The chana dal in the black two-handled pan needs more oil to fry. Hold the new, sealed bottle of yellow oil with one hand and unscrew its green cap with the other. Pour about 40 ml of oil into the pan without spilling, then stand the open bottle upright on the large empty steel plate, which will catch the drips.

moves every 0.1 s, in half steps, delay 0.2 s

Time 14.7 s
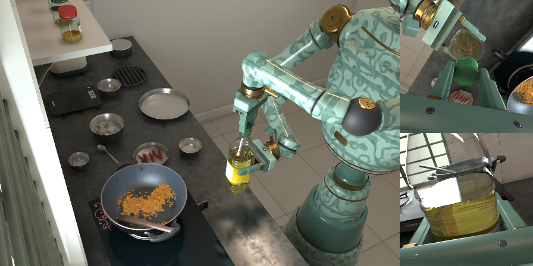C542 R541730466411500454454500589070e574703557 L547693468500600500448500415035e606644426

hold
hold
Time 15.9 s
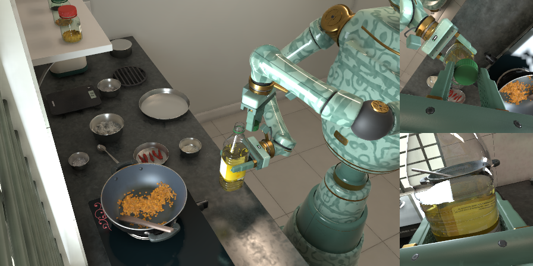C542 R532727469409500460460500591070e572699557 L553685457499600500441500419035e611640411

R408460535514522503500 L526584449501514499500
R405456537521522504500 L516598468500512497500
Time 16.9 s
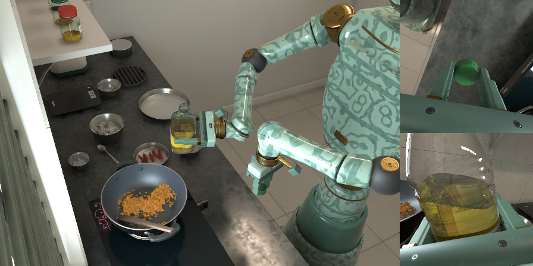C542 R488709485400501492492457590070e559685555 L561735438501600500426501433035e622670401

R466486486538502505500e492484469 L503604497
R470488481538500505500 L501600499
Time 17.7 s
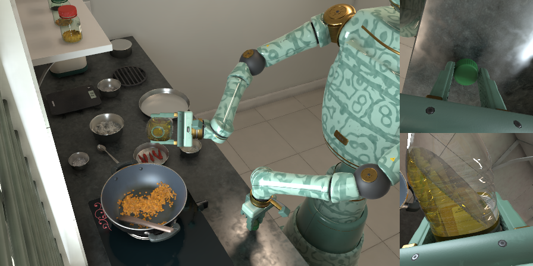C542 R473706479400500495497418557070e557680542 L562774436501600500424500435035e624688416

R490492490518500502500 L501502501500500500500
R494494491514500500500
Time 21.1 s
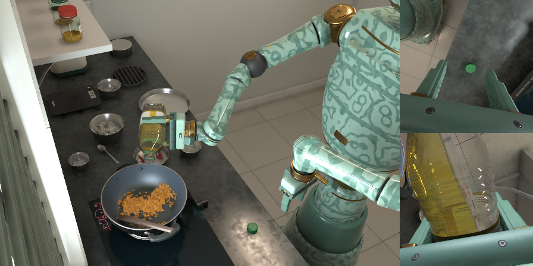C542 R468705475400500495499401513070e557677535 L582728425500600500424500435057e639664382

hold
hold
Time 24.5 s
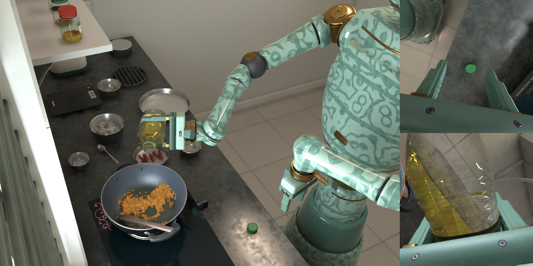C542 R468705475400500495498407537070e557678536 L582728425500600500424500435057e639664382

hold
hold
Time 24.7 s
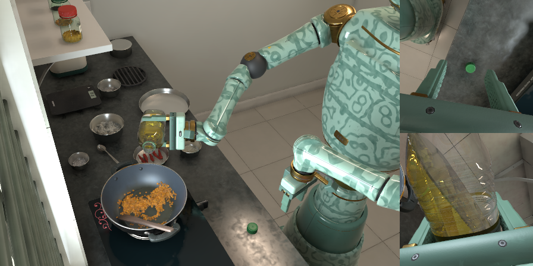C542 R468705475400500495498407537070e557678536 L582728425500600500424500435057e639664382

hold
hold
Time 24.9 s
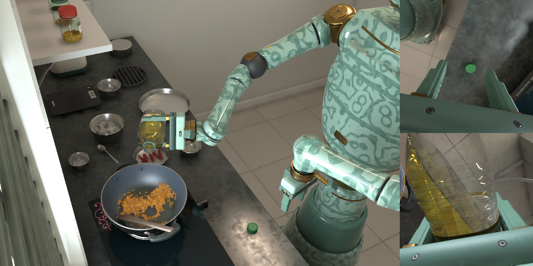C542 R468705475400500495498407537070e557678536 L582728425500600500424500435057e639664382

hold
hold
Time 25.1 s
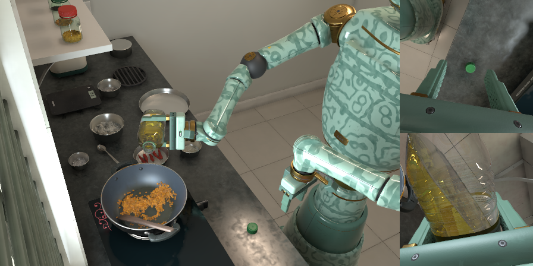C542 R468705475400500495498407537070e557678536 L582728425500600500424500435057e639664382

hold
hold
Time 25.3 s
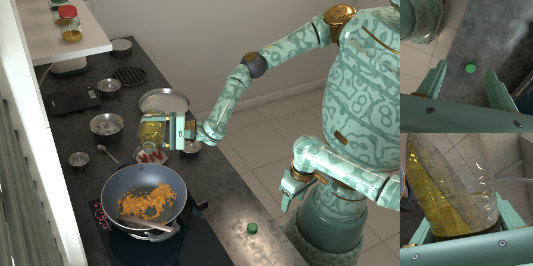C542 R468705475400500495498407536070e557678536 L582728425500600500424500435057e639664382

hold
hold
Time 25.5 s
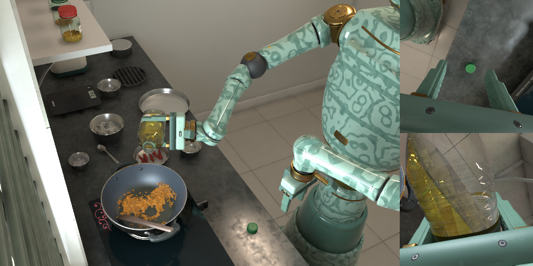C542 R468705475400500495498407537070e557678536 L582728425500600500424500435057e639664382

hold
hold
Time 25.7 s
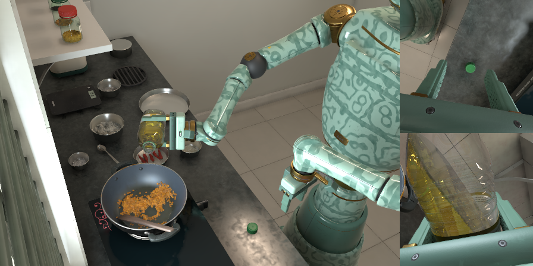C542 R468705475400500495498407537070e557678536 L582728425500600500424500435057e639664382

hold
hold
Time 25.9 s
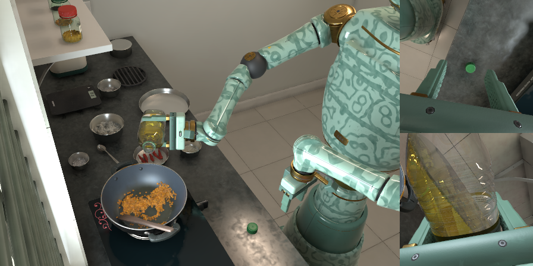C542 R468705475400500495498407536070e557678536 L582728425500600500424500435057e639664382

hold
hold
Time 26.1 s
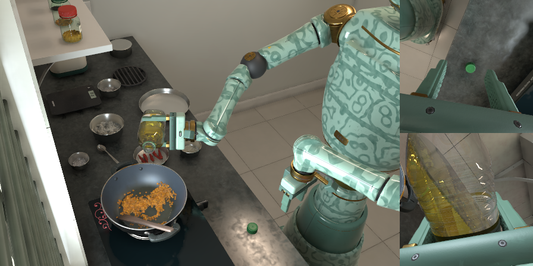C542 R468705475400500495498407537070e557678536 L582728425500600500424500435057e639664382

hold
hold
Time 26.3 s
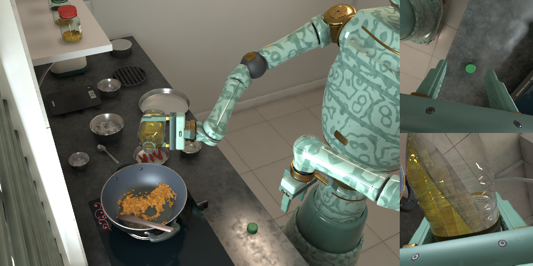C542 R468705475400500495498407536070e557678536 L582728425500600500424500435057e639664382

hold
hold
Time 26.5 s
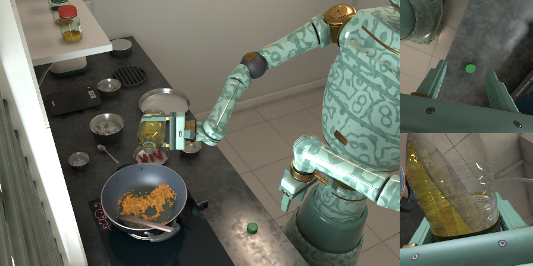C542 R468705475400500495498407537070e557678536 L582728425500600500424500435057e639664382

hold
hold
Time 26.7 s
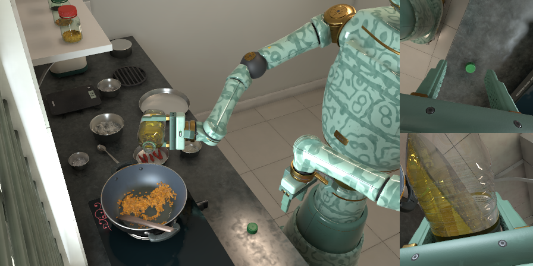C542 R468705475400500495498407537070e557678536 L582728425500600500424500435057e639664382

hold
hold
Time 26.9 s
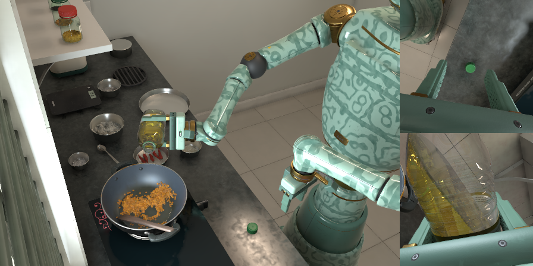C542 R468705475400500495498407537070e557678536 L582728425500600500424500435057e639664382

hold
hold
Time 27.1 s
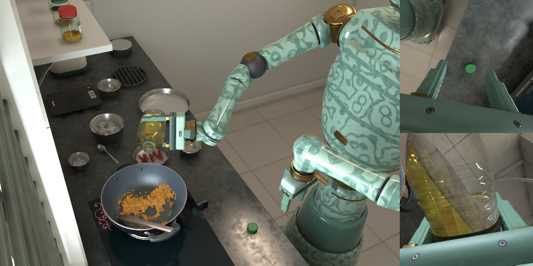C542 R468705475400500495498407536070e557678536 L582728425500600500424500435057e639664382

hold
hold
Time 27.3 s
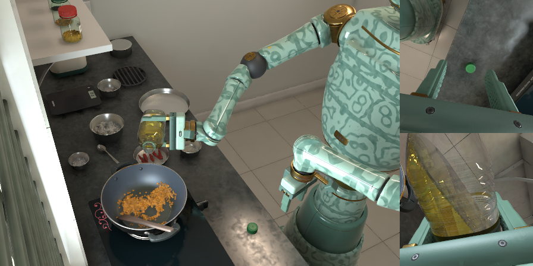C542 R468705475400500495498407537070e557678536 L582728425500600500424500435057e639664382

hold
hold
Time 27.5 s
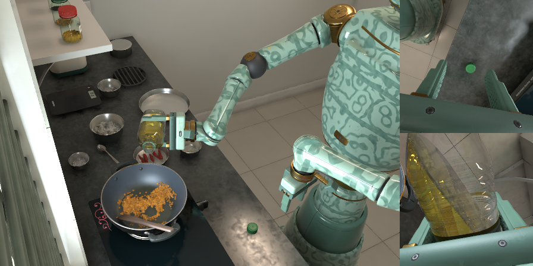C542 R468705475400500495498407536070e557678536 L582728425500600500424500435057e639664382

hold
hold
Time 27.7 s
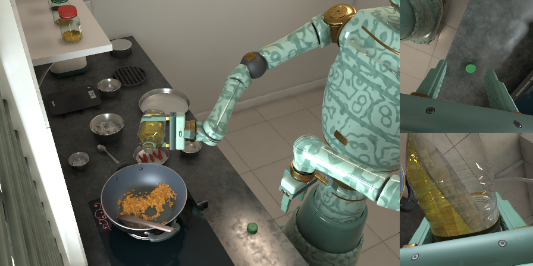C542 R468705475400500495498407537070e557678536 L582728425500600500424500435057e639664382

hold
hold
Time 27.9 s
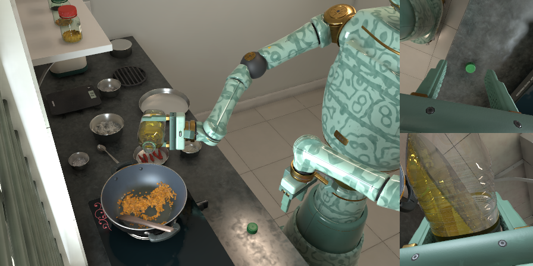C542 R468705475400500495498407537070e557678536 L582728425500600500424500435057e639664382

hold
hold
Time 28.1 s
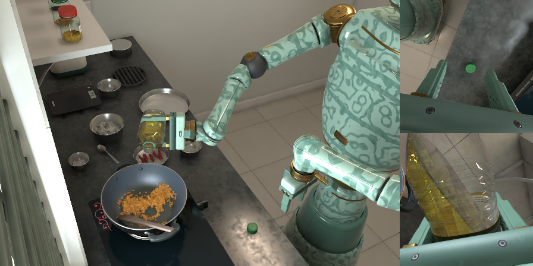C542 R468705475400500495498407537070e557678536 L582728425500600500424500435057e639664382

hold
hold
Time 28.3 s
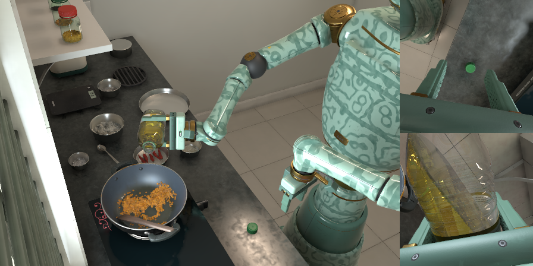C542 R468705475400500495498407536070e557678536 L582728425500600500424500435057e639664382

hold
hold
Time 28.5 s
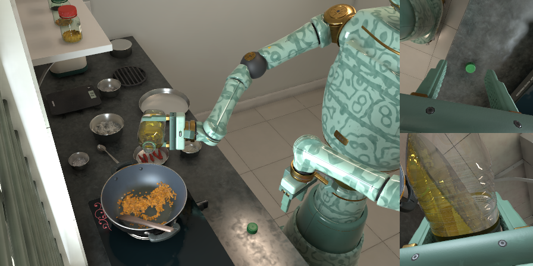C542 R468705475400500495498407537070e557678536 L582728425500600500424500435057e639664382

hold
R506496506499500501500
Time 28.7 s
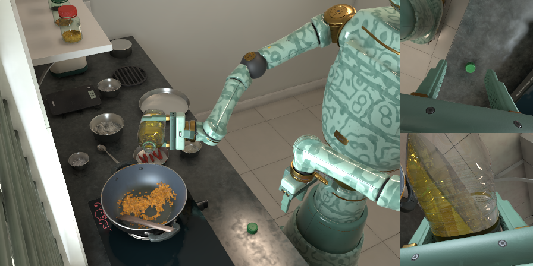C542 R468705475400500495498407536070e557678536 L582728425500600500424500435057e639664382

R508496511494500500500
R510496518489500500500
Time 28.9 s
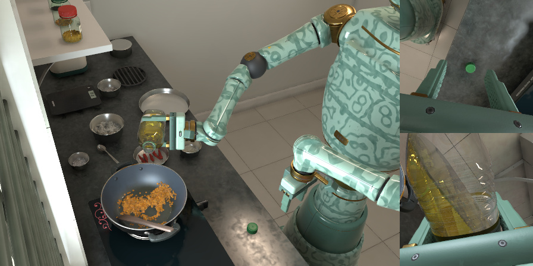C542 R468705475400500495498407537070e557678536 L582728425500600500424500435057e639664382

R511496526483500500500
R512498533479500498500e494500540
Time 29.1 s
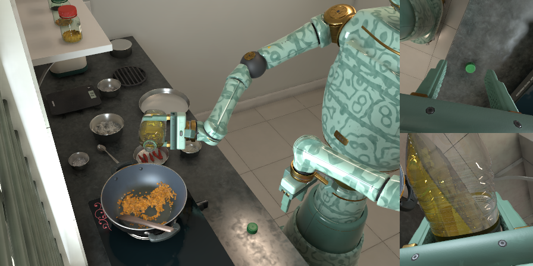C542 R469705477400500495498408540070e557679539 L582728425500600500424500435057e639664382

R515498538475500500500e494498545
R518496544469500500500
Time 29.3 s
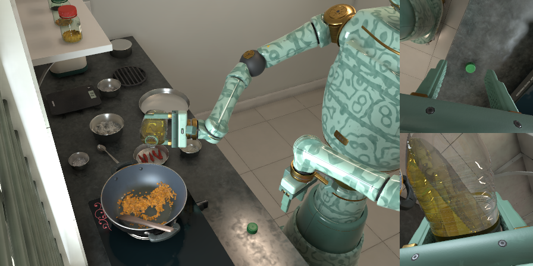C542 R470706480400500495497412547070e556679543 L582728425500600500424500435057e639664382

R521498550467500498500
R521498552465500498500
